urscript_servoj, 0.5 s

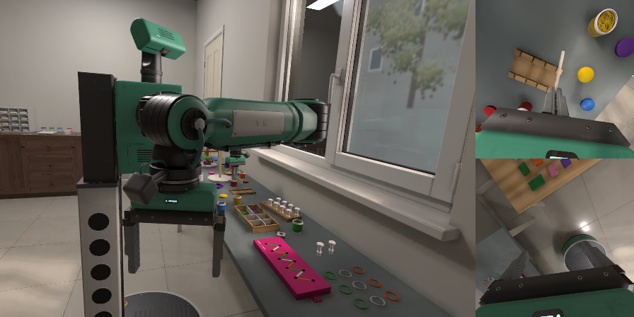R joints 93 34 87 118 88 90 137, 78 -682 263, 1 -1 -100, -95 32 -1, 110. L joints 74 66 -92 110 77 -75 -28, 513 366 101, 1 0 -100, -96 -28 -1, 2. Torso joints 656. Base. Camera 42 -1041 494, 32 93 -19, 95 -31 6
servoj([1.6205, 0.5882, 1.5265, 2.0628, 1.5367, 1.5702, 2.3847]) # right
rq_move(0) # right
servoj([1.2842, 1.1538, -1.6138, 1.9177, 1.3437, -1.3138, -0.4964]) # left
rq_move(250) # left
set_torso([0.656])
set_base([0.000, 0.000, 0.0000])

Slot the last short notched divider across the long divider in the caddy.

servoj([1.6211, 0.5886, 1.5246, 2.0622, 1.5353, 1.5717, 2.3848]) # right
servoj([1.2799, 0.9099, -1.5967, 2.0258, 1.2855, -1.4125, 0.3842]) # left
rq_move(255) # left
